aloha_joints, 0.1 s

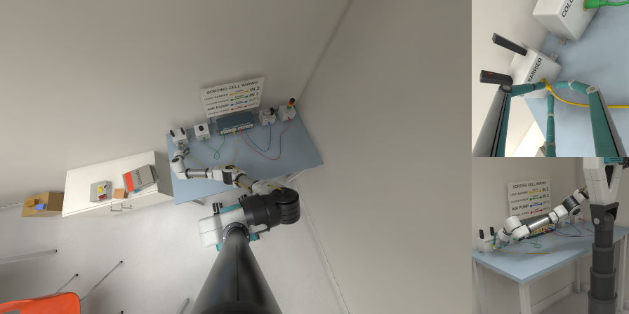R joints 41 -18 -85 47 -12 -66 -89, 655 251 43, 76 -2 -64, -64 1 -76, 26, tips 0 -18 200, 17 11 200, -17 11 200. Torso joints 480. Base. Camera 31 -16 1180, 35 -10 -93, -27 -96 0
[0.713, -0.315, -1.482, 0.823, -0.209, -1.150, -1.553, 0.15, 0.000, -0.018, 0.200, 0.017, 0.011, 0.200, -0.017, 0.011, 0.200, 0.480, 0.000, 0.000, 0.000]

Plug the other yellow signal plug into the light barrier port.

[0.714, -0.315, -1.482, 0.823, -0.209, -1.150, -1.554, 0.13, 0.000, -0.018, 0.200, 0.016, 0.009, 0.199, -0.016, 0.010, 0.200, 0.480, 0.000, 0.000, 0.000]
